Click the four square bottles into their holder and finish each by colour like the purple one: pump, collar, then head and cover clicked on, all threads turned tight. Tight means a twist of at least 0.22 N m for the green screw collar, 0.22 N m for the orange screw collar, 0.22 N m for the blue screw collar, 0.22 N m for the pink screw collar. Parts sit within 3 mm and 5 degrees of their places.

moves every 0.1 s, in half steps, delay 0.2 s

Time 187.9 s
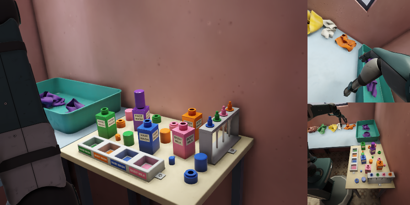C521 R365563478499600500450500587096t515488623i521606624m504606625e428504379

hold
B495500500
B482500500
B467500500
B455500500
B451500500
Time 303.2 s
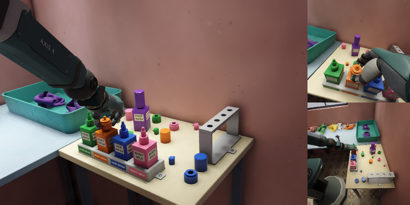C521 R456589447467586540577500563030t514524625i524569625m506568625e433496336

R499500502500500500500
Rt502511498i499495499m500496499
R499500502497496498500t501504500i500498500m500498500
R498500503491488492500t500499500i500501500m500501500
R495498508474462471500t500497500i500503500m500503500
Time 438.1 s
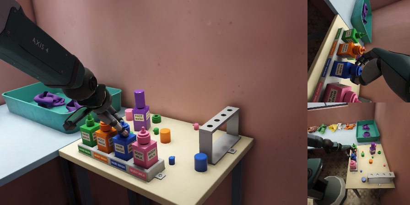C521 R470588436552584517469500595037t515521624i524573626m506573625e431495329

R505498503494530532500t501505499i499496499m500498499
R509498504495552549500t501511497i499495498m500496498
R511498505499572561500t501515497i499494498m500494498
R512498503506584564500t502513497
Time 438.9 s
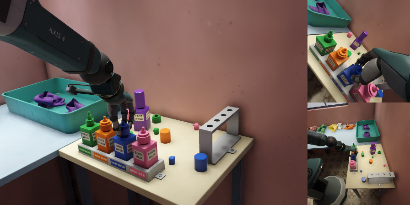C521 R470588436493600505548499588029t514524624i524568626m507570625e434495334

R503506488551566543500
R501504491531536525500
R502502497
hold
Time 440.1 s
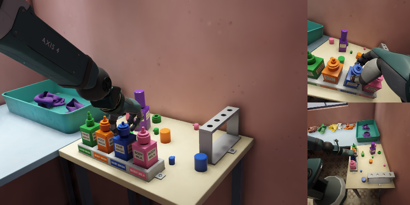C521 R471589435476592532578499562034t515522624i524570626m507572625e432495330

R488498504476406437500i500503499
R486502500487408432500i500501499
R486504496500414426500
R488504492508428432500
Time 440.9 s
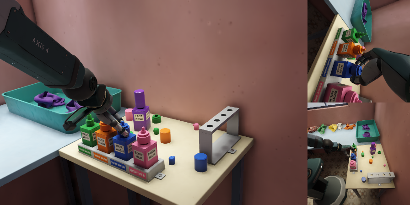C521 R470589435552584517469500595039t515520624i524574625m507574625e431495330

R498500499499502502500t500505500i500496500m500495500
R500500500498504506500
R502498501496514514500i500496500m500495500
R505498503494526527500t500499500i500496500m500501500
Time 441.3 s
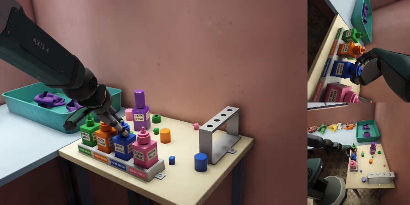C521 R470589436551584516470500595034t515522624i524572625m507572625e431495330

R508498505494548546500t501501500i499500500m500499500
R511496505499570561500t501507499i499499500m500497499
R513498501506582564500t501511498i499497499m499495499
R511498498515586562500t501508498i500497499
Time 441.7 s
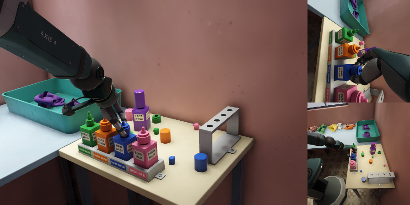C521 R470589436529596501498499600033t515522625i524570625m507571625e433495333

R510500495524588558500t502508498i500496499
R510502492535586553500t502508498
R508504488546582551500t502510498i499496499m500495498
R504504486553572546500t502511498i499495499m500494498
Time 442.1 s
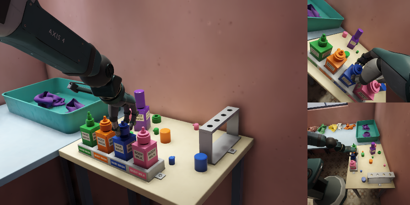C521 R470589436490599507553499585030t514524624i524570625m506570625e434495334

R504504491536542528500
R502502497513514509500
Rt503512497
hold
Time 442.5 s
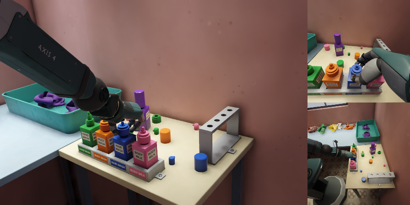C521 R471589435473584548587500549030t514524624i524570625m506569624e432495329

Rt502509498i499496499m500496499
R499500502496498500500t500503500i500499500m500499500
R498498503488488492500t500499500i500501500m500501500
R496498509469462475500t500497500i500503500m500503500
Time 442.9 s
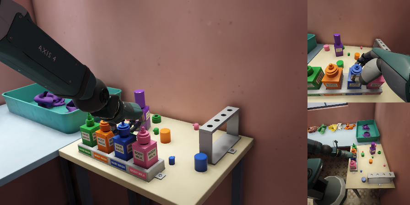C521 R471589435473584548587500549030t514524624i524570625m506569624e432495329

R494496513452432457500
R492496512452416445500i500502500
R490496508461410442500t500498500
R488498504475408439500t500499500
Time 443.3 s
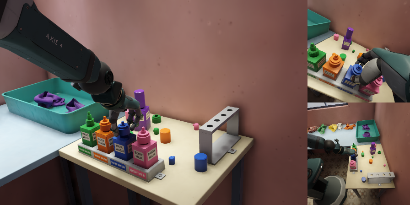C521 R471589436480596521570499572035t514522624i524572625m506572624e433495332

R487500501486408434500m500500501
R486502496497412427500t501499500m500501501
R487504494506422428500
R491504496506454454500
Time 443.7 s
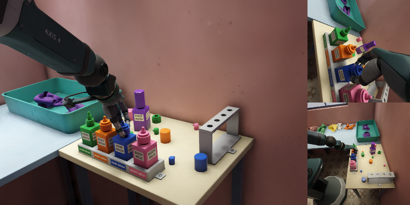C521 R470589436529596502498499600037t514520624i524573625m506573625e433495334

R497502498504484483500i500501500
hold
Rm501500500
R499500502499500502500t500505500i500495500m501495500
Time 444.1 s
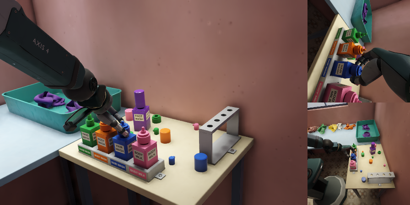C521 R470589436552584517469500595039t515520624i524574625m506573625e431495330

R501500503498502503500
R502500501498504506500i500495500m500495500
R502498501496512514500t500499500i500495500m499500500
R503498502494526527500t500503500i500499500m500499500
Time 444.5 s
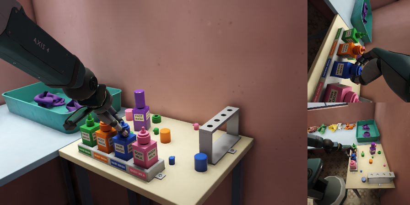C521 R470589436551585516470500596033t515522624i524570625m507570625e432495330

R509498504494548546500t501509499i499497499m500496499
R511496505497570560500t502514497i499496499m500494498
R512498503506582564500t502513497i499495499
R513500499515586562500t502514497i499493499m499492498
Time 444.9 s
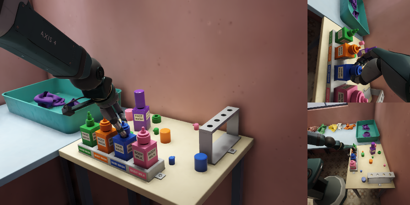C521 R470589436529596501498499600031t514523624i524568625m507570625e433495333

R512500493525586557500i499493498
R508502491535586553500
R506506487547582552500
R505506489553572546500
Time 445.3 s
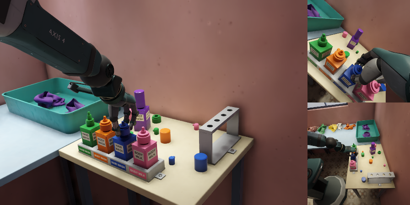C521 R471589436486598511559499581029t515524624i524567625m506569625e434495334

R504504491535542530500
R500502496512514510500
R500502500
hold
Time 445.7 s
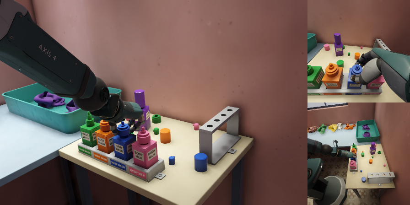C521 R471589435473584547587500550029t514524624i524567625m506569625e432495329

Rt501510498i500496499m500495499
R499500502497496498500t500503500i500499500m500498500
R498500503490488493500t500499500i500501500m500501500
R496498509469462475500t500497500i500503500m500503500
R494496513452432457500t500497500i500504500m500504500
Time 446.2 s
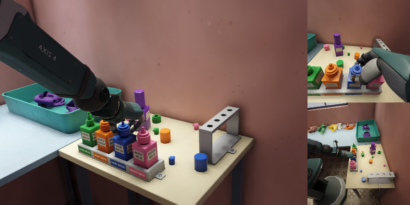C521 R471589435473585546587500550030t515523624i524568625m506569625e432495329

R492496512453416448500
R490496508461410442500i500503500m500501500
R488498504474406438500
R487500501486408434500m500501500
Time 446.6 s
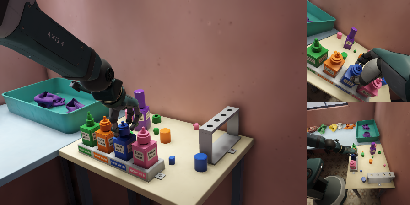C521 R471589436484598515564499577037t515520625i524571625m506573625e434495333

R487502499499412428500
R487504494506422428500
R492504495506452454500
R497502498
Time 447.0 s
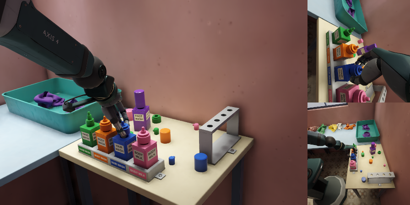C521 R470589436529596502498499600039t515519625i524573625m506574625e433495332

R499500502501498498500
hold
hold
R500500500499502502500t501506500i500495500m501495500
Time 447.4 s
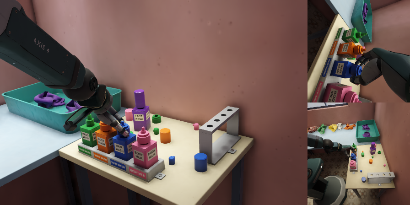C521 R470589436552584517469500595039t515519625i524574625m506574625e432495330

R500500500498504506500
R502498501496514514500t500506500i500495500m500495500
R505498503494526527500t500501500i500499500m499500500
R508498505495548544500t500506498i499497499m500498499
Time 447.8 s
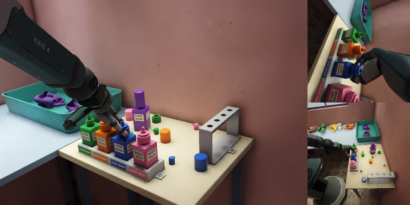C521 R470589436550586514472500596033t515523625i524570626m507570625e432495330

R511496505497570560500t502512497i499495498m500496498
R512498503505582565500t503515496i499493498m500494498
R511498498515586562500t503514497
R512500493525588557500
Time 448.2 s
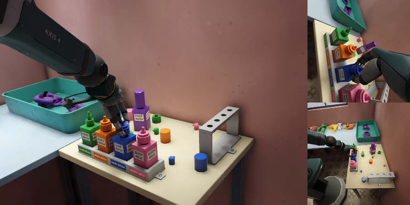C521 R470589436523597499505499600031t514524624i524570625m506570625e433495334

R510502492535586553500
R507504490546582551500
R503504488553572546500
R502504489536542528500
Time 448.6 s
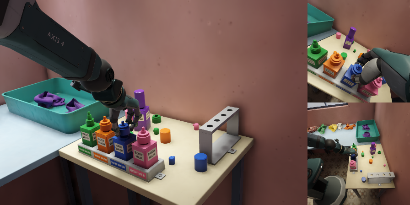C521 R471589436479595522571500570030t514524624i524569625m506570624e433495333

R502502497513514509500
hold
Rt503511498i499495499m500496500
Rt502507499i499497500m500497500
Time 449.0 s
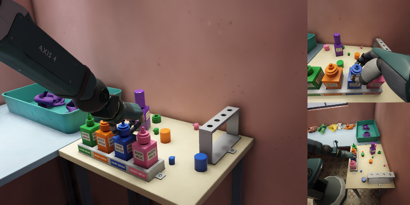C521 R471589435473584547587500549030t514524624i524569625m506570624e432495329

R499498502497496498500t500502500i500499500m500499500
R498498503490488493500t500499500i500501500m500501500
R496496509469462475500t500497500i500503500m500503500
R495496511452432457500
R493496510454416446500
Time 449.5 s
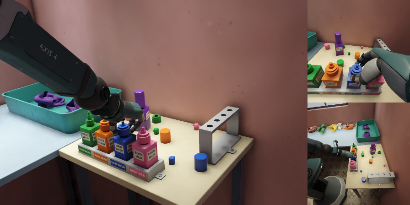C521 R471589435473586543585500552032t515523625i524570626m506571625e432495329

R490496508461410442500t500499500m500499500
R488498504474408438500t500499500m500500501
R487502501486408434500i500501500
R485504497497412427500m500501500
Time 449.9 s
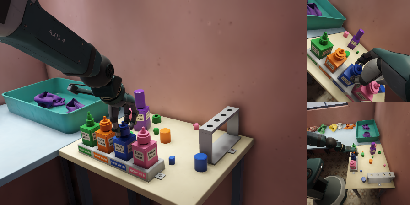C521 R471589436493600506549499587037t515521624i524573626m506573625e434495334

R487504494506422428500
R492502495506452454500
hold
R499500502501498498500
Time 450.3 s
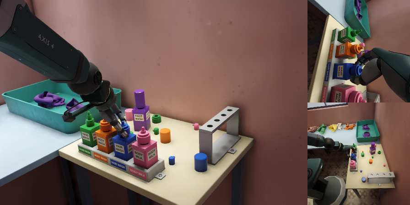C521 R470589436547588512476499597038t515520624i524574626m506573625e432495331

hold
hold
R500500500499502502500t500506500i500494500m500496500
R500500500497504505500
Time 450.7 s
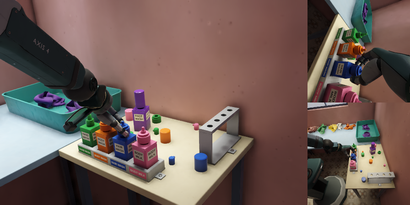C521 R470589436552584517469500595038t515520624i524574626m506573625e432495330

R502498501496512514500i500494500m500495500
R505498503495526526500t501501499i500498499m501500500
R508498505494548546500t501507499i499496499m500498500
R511496505496570562500t502512497i499494498m500497498
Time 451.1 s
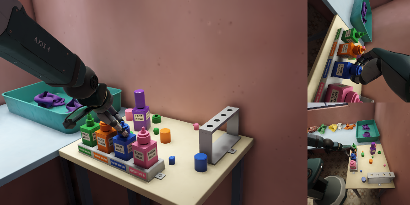C521 R470589436548587513474500596032t514523625i524570626m506570625e432495331

R512496503506582564500t502515497i499493498m499495498
R513498499516588560500i499492498
R512500493525588557500m500495499
R508502491535586553500t503513497
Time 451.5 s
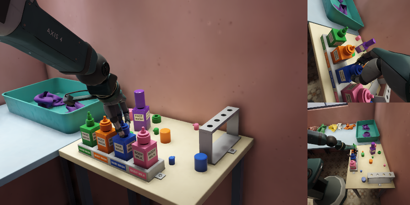C521 R470589436511599498521499598030t514524624i524569625m506569624e434496335

R505504489547582552500
R505504489553572546500
R504504491536542528500
hold
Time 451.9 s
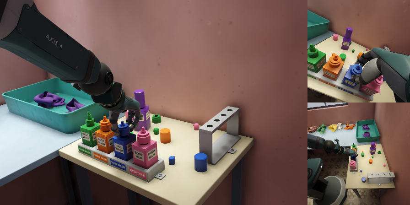C521 R471589436479595522571499570030t513525624i524569625m506569624e433495331

R500500500502502501500
Rt504511498m500496500
Rt503507499i499495499m500498500
R499500502497496498500t501502500i500498500m500499500
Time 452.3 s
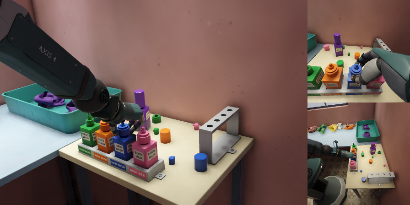C521 R471589435473584548587500549030t513525624i524569625m506569624e432495329

R500498504488488492500t499499500i500501500m500501500
R496496509469462475500t499497500i500503500m500503500
R494496513452434457500i500503500m500504500
R492496512451416447500
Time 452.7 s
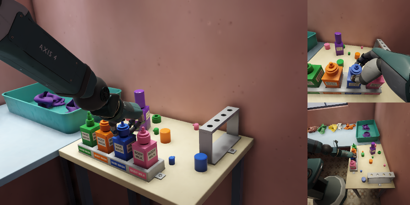C521 R471589435474586543585500553032t514523625i525570626m507570625e432495329

R490498508461410442500t500499500i500502500m500501500
R488498504475408439500t501499500
R487500501486408434500t502499500
R486502496497412427500
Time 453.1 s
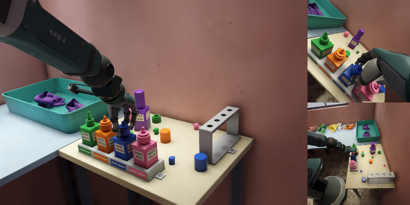C521 R471589436498600502541499591037t513521624i525573626m507574625e434495335

R487504494506422428500i499500500
R491502496506452454500
R497502498504484483500
hold
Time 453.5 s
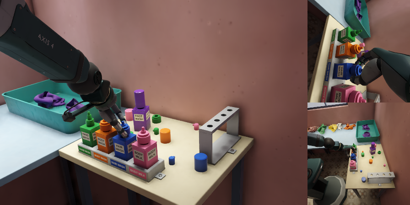C521 R470589436547588512476499597039t515520624i524574626m507573625e432495331

hold
R500500500498502503500t500505500i500494500m500496501
R502500501497504505500
R503498502496512514500t500505500i500494500m500495500
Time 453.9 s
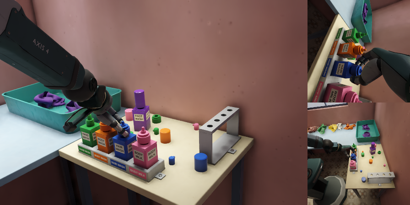C521 R470589436552584517469500595039t515520624i524574626m507573625e431495330

R504498505494526527500t500502499i500498499m500499499
R507498504496548547500t501507499i500496499m500497499
R511498505499570561500t502513497i499495498m500495498
R513496501506582564500t502514497i499494498
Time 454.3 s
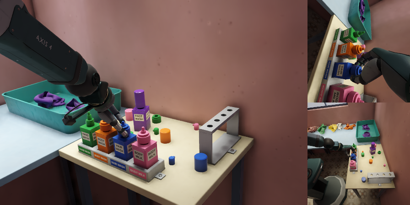C521 R470589436543590509479500598032t515522625i524569626m507570625e432495332

R513498499513586561500i499493498m499494498
R510500495524586558500
R508502491536586554500t503513497i499493499m500494499
R506504487547582552500
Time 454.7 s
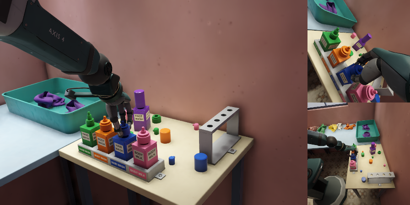C521 R470589436506600499530499596030t514524624i524569625m507570625e434496335

R506506487552572545500
R504504491535542527500
R500502496515514510500
R499502502503502502500
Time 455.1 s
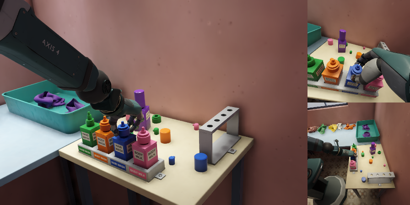C521 R471589435474588541584500555029t514525624i524569626m506569624e432495330

hold
Rt502510498i499494498m500496499
R499500502497496498500t501503500i500498500m500499500
R498500503488488492500t500499500i500501500m500501500
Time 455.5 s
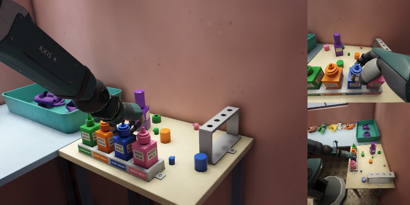C521 R471589435473584548587500549030t514524624i524569626m506569624e432495329

R496498509469462475500t500497500i500503500m500503500
R494496513452434457500t499497500i500504500m500504501
R492496512451416447500m500503500
R490496508461410442500t500499500i500503500m500501500
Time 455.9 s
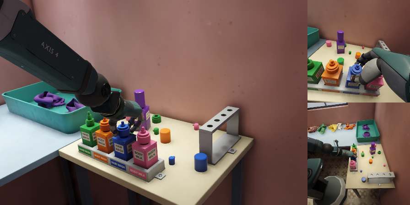C521 R471589436476591534579499561033t515522624i524570626m506571624e433495331

R488498504475408439500
R487500501486408434500m500500501
R486502496497410427500i499500500
R487504494506422428500t501499500
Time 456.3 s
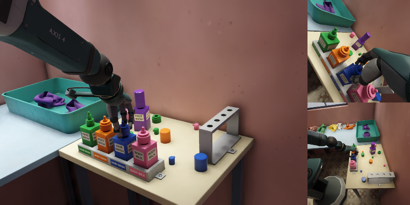C521 R471589436509600499525499597038t514520624i524574626m506573624e434496335

R491502496506454454500
R497502498503484485500
R500500500501498498500
hold
